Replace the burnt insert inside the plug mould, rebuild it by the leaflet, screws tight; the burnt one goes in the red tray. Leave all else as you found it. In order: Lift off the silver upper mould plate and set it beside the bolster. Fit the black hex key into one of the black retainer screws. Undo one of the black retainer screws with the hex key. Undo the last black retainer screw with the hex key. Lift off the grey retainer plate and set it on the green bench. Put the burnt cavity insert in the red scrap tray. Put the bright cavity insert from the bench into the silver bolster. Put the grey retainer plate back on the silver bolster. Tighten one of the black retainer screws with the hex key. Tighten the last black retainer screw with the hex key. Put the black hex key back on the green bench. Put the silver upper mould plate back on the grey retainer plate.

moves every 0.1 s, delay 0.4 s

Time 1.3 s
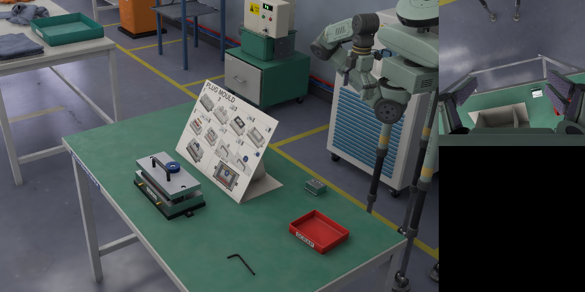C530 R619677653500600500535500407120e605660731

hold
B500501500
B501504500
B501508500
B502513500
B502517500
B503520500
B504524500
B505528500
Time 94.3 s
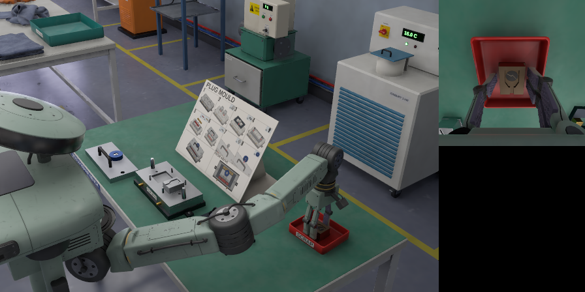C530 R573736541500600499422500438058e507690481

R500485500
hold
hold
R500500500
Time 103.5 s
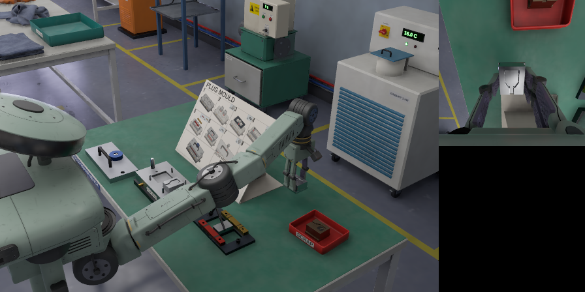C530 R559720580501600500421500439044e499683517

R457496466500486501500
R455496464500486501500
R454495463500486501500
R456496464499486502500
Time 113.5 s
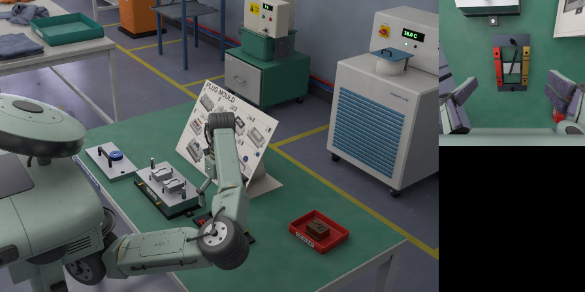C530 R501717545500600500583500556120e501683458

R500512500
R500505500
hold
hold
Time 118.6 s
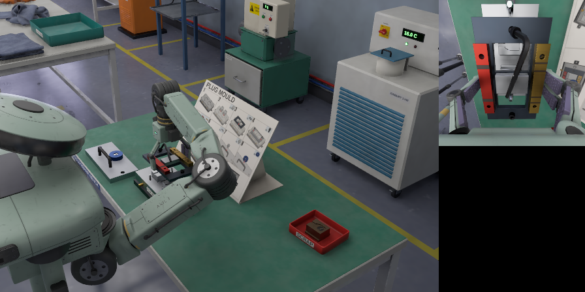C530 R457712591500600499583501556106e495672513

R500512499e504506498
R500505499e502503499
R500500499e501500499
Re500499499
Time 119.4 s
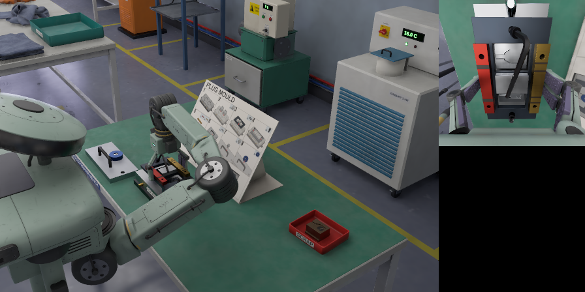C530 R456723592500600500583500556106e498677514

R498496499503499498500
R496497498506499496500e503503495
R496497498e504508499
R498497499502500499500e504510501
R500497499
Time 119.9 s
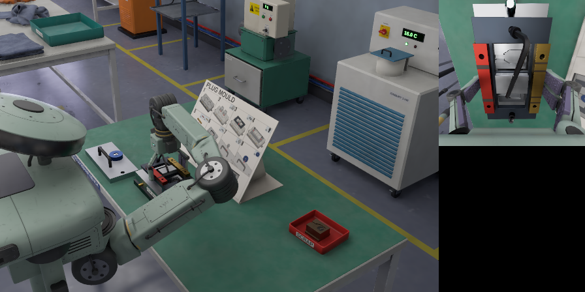C530 R456723592501600501583499556106e498677513

hold
R500496498
R501496498
R501495499
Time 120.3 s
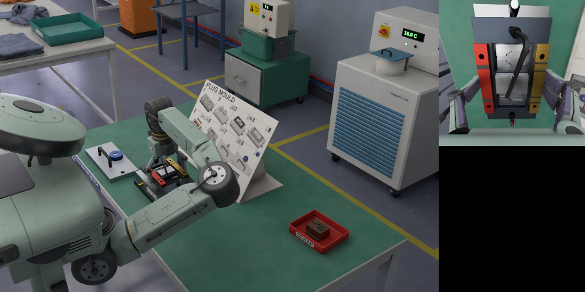C530 R455724592503600505582495556106e499680513

R502494501
R502495501500500500500
R501496501499500501500
R500496500499500502500
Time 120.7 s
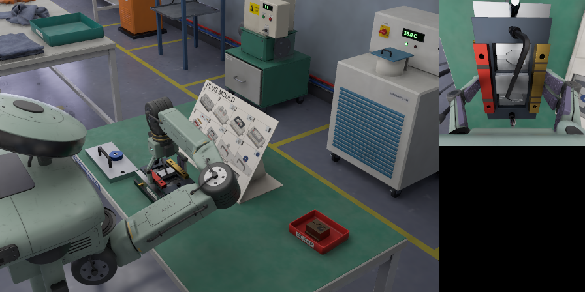C530 R455725592503600505582495557106e499680513

R499497500499500502500
hold
hold
hold
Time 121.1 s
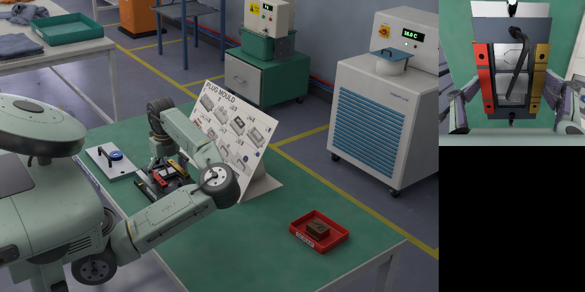C530 R456725592501600503582497557106e500681513

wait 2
R500500499
R499506499
R499507499
R499502500
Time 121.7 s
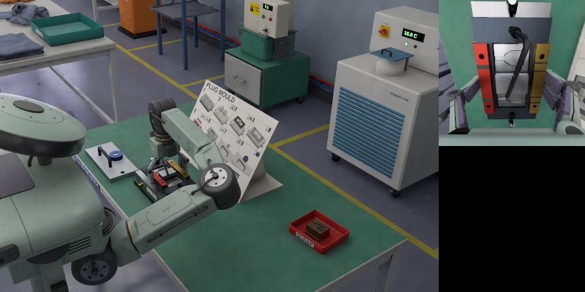C530 R455725592500600503582498557106e500682514

R500498500
R500498500
R500498499
R500497499500500500500
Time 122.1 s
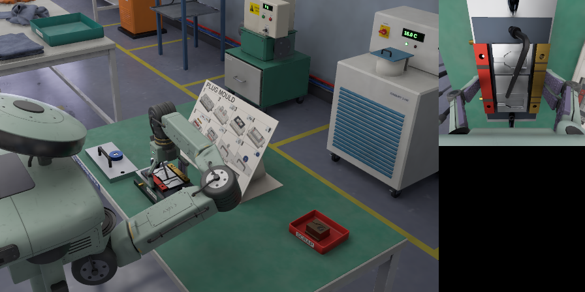C530 R455730592500600503582498557106e500683513

hold
hold
R500501500500500499514
hold
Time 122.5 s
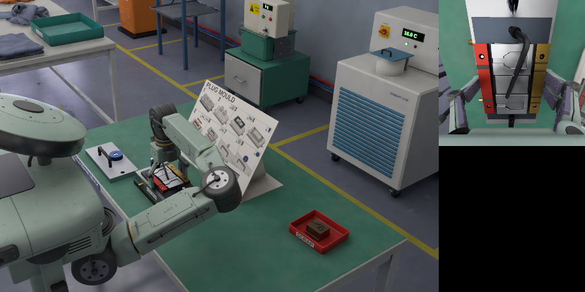C530 R455730592499600502582499557106e501684513

hold
hold
hold
hold
R500495500
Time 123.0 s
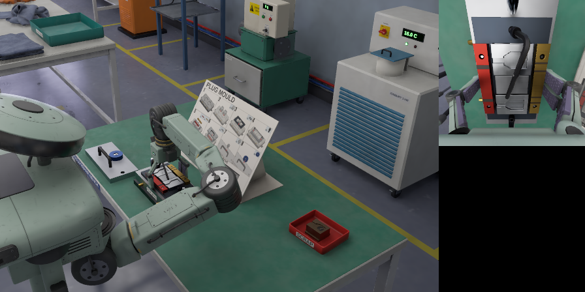C530 R455730592500600502582499557113e501684514

R500486500
R499478500
R498474500
R496476503502503501460
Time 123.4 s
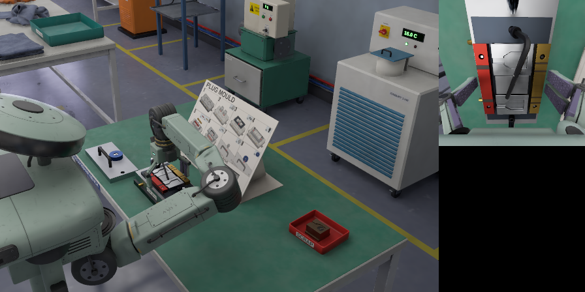C530 R455730592500600502582499557120e500684514

R493482506505507503460
R490488509508511504460
R488491511509514504460
R487493512509514505460
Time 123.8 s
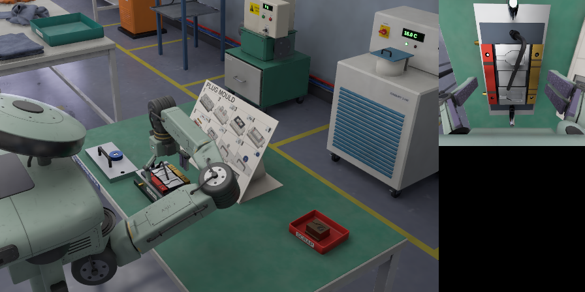C530 R455721592500600503583498556120e499679514

R488496510508513505465e503505499
R491502508506510504500e506515503
R495510505503505502500e506519505
R497512502
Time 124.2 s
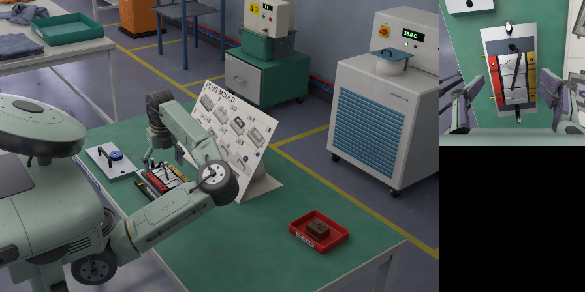C530 R451716596496599514591498542092e498678512

R500507500
hold
hold
R500500500500500500460
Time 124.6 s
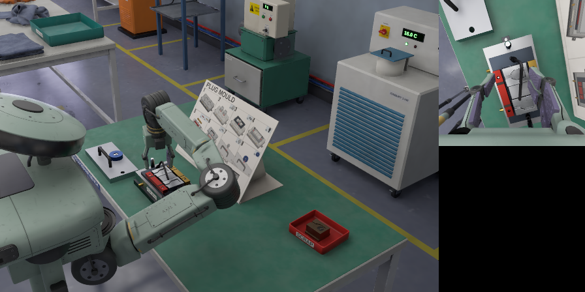C530 R447718599494598521595499531061e500683514

R500500500500500500460
R500500500500500500460
R500500500500500500460
R500500500500500500460
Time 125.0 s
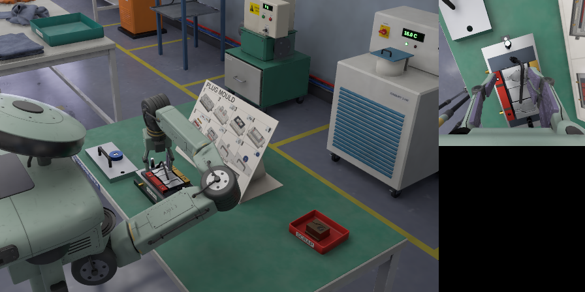C530 R447719599494598521595499531061e500683514

R500500500500500500461
hold
hold
hold
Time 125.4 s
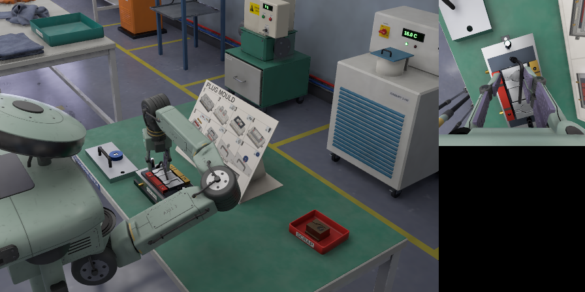C530 R447719599494598521595499531034e500683514

hold
hold
hold
hold
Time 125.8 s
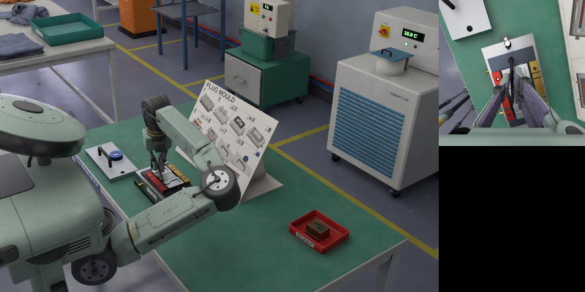C530 R447719599494598521595499531006e500683514

hold
R499499502496500499500
R499498504492500498500
R498497505490500497500
R498497505490500497500
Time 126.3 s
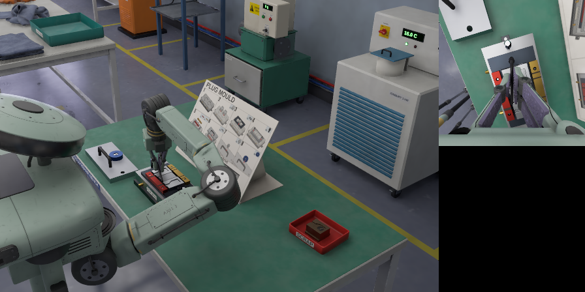C530 R447719599494598521595499531005e500683514

R498497504490500496500
R499498504491500497500
R499499502494500498500
hold
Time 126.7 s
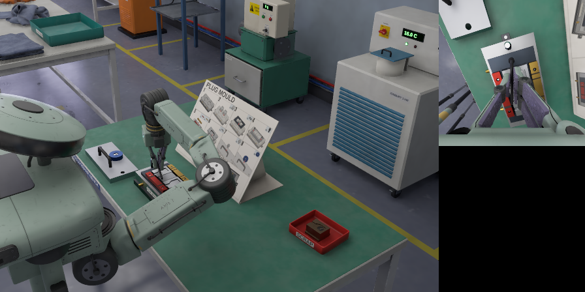C530 R447718601497600509595500531005e496680521

R500500500
hold
R500500500500500500512
hold
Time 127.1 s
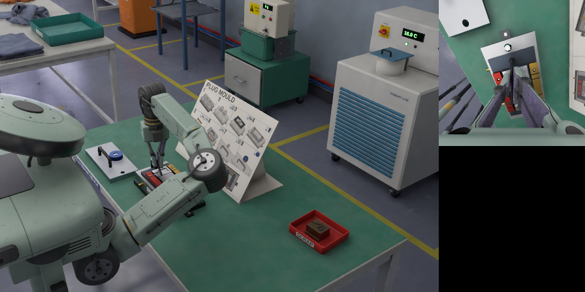C530 R446718602500600500595500531005e492678527

hold
hold
hold
hold
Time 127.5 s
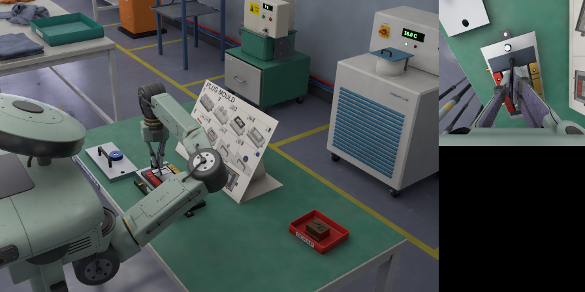C530 R446718602500600500595500531009e492678526

R500499500
R500492500
R500486500500503500482
R500488500500516500500
R500495500500532500500
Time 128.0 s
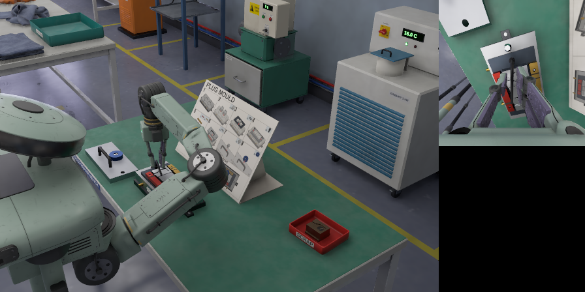C530 R446717602500600500595500531018e492678526

R501500500500541500500
R500500500501542500500e501499499
R500500500501542500500
R501501500500541500500e500498498
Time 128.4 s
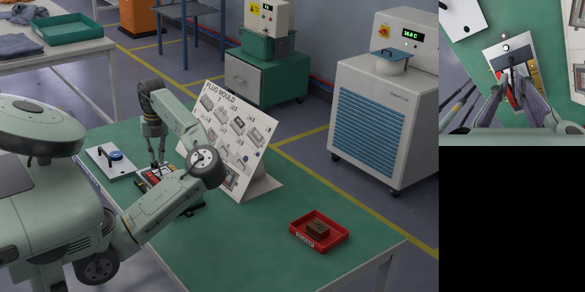C530 R446713602500600500600500509007e490674526

R506501501500533500500e501501499
R511502502500524500500e505510500
R514503502500519500500e505508499
R514504502500518500500
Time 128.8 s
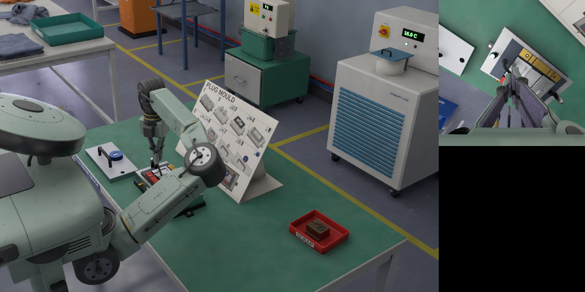C530 R447714602501600500588500452000e490672525

R512504502500518500500
R511506502500517500500
R508511502500510500500
R504516501
